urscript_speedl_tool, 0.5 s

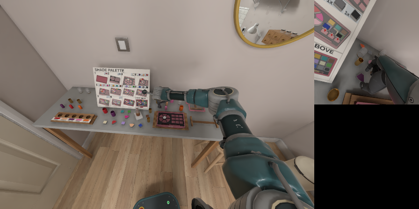R 25 593 569, -1 100 0, 32 0 95, 22, tips 15 21 125, 15 72 125, 6 44 74, -10 41 66, -21 39 59. Base. Camera 629, 0 72 69, 100 0 0

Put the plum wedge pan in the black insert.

speedl(in_tool([0.004, -0.001, 0.021, 0.00, -0.01, 0.15]), a=5)
rq_move(197)
set_thumb([0.000, 0.000, 0.000])
set_index([0.000, 0.000, 0.000])
set_middle([0.000, 0.000, 0.000])
set_ring([0.000, 0.000, 0.000])
set_little([0.000, 0.000, 0.000])
set_base([0.000, 0.000, 0.000])
